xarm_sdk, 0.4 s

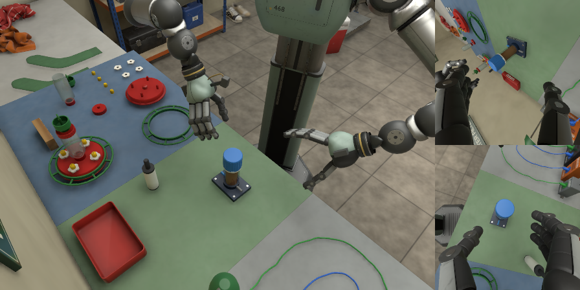R 543 -75 246, 19 50 -84, 98 -1 21, 86, tips 0 -54 145, 23 50 147, 0 50 147, -23 50 147. L 523 170 209, 19 -79 -58, 48 59 -65, 126, tips 0 76 145, 23 -74 147, 0 -74 147, -23 -74 147. Base. Camera 1077 196 862, -58 -29 -76, -45 89 0
right.set_servo_cartesian([543.1, -74.6, 245.9, 165.8, -29.7, 96.3])
right.set_gripper_position(583)
right.move_thumb(0.0, -54.3, 145.0)
right.move_index(23.0, 49.8, 146.5)
right.move_middle(0.0, 49.8, 146.5)
right.move_ring(-23.0, 49.8, 146.5)
left.set_servo_cartesian([522.6, 170.0, 209.3, -131.6, 29.5, 169.9])
left.set_gripper_position(850)
left.move_thumb(0.0, 75.7, 144.9)
left.move_index(23.0, -74.1, 146.5)
left.move_middle(0.0, -74.1, 146.5)
left.move_ring(-23.0, -74.1, 146.5)
base.move(0.0, 0.0, 0.0)

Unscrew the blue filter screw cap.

right.set_servo_cartesian([549.9, -43.6, 226.6, 170.4, -14.8, 99.7])
right.set_gripper_position(573)
right.move_thumb(0.0, -52.1, 144.7)
right.move_index(23.0, 50.3, 146.5)
right.move_middle(0.0, 50.3, 146.5)
right.move_ring(-23.0, 50.3, 146.5)
left.set_servo_cartesian([521.9, 169.7, 208.1, -126.1, -9.7, 200.5])
